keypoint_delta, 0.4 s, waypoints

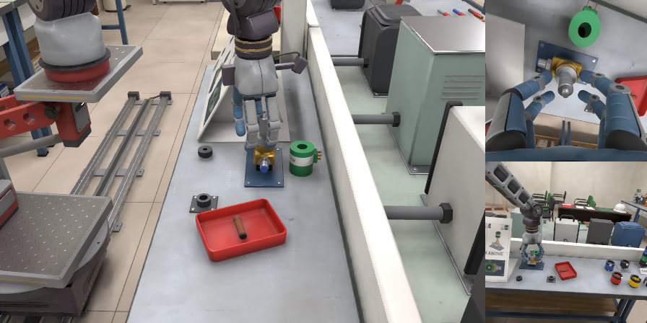R 13 389 688, 1 100 0, 26 0 -97, 41, tips 18 -28 147, 18 29 147, -18 28 147, -18 -28 146. Base. Camera 463, -1 54 84, 100 2 0

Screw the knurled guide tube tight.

R501500497489500491510500508t500500500i500500500m500501500r500500500 B500500500
